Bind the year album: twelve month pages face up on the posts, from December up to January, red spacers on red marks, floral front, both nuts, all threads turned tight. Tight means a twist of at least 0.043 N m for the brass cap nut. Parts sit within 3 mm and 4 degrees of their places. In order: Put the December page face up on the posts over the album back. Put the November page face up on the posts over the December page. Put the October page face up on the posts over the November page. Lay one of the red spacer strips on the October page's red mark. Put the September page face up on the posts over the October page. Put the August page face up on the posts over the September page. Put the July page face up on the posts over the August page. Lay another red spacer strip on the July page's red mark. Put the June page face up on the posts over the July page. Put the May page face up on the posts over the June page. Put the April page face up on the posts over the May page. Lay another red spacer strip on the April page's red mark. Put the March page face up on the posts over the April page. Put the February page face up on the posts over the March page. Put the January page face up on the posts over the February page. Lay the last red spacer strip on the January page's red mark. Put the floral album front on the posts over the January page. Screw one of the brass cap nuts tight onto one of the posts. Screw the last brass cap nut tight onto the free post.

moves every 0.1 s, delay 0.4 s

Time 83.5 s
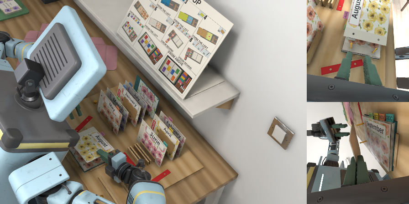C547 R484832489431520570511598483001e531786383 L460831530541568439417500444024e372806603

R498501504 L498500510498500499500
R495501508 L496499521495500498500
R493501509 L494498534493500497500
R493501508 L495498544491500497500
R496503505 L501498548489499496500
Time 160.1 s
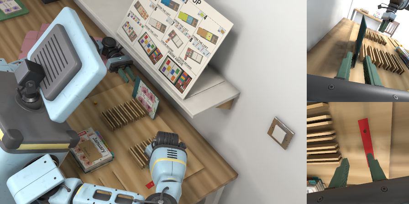C547 R540843475494600506564508424039e536773398 L514834592553515417418484445024e424813592

hold
hold
hold
R498501500
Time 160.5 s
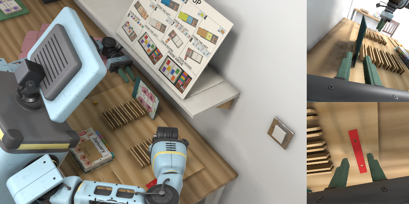C547 R544843475500600500564500424039e536772400 L514834592553515417418484445024e424813592

hold
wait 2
R500507499
R500513498500499500500
R500516498e501504501
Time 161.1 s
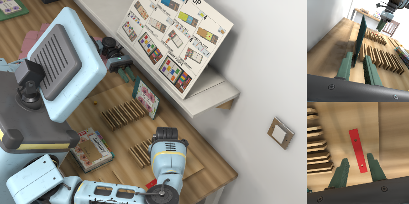C547 R543843475500600500564500424039e536772400 L514834592553515417418484445024e424813592

R500515499e501504501
R500513499e501504502
R500510499
R500505500
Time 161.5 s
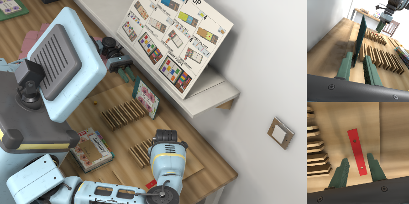C547 R543847474500600500565500424039e536773400 L514834592553515417418484445024e424813592

hold
hold
R500500500500500500462
hold
